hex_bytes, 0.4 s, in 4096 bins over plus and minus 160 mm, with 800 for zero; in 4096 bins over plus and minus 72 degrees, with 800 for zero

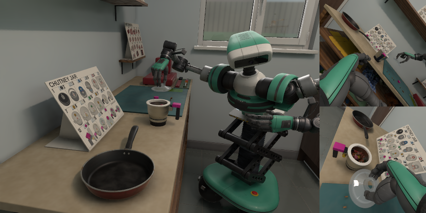R 16 265 1195, 2 100 1, -57 1 -82, 36, tips 17 20 124, 23 70 125, 7 71 125, -10 43 56, -22 41 51. L 458 340 938, -54 4 84, 84 -2 54, 96, tips 15 22 118, 21 -115 119, 4 -116 120, -13 -116 117, -28 -112 96. Base. Camera 1244, 1 32 95, 100 -3 0

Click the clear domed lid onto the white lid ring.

AB8C858138067FA838C757EA7FE7F4800800800800800800800800800800800800800800800800800800000800800800800800800800800800800800800800800800800800800
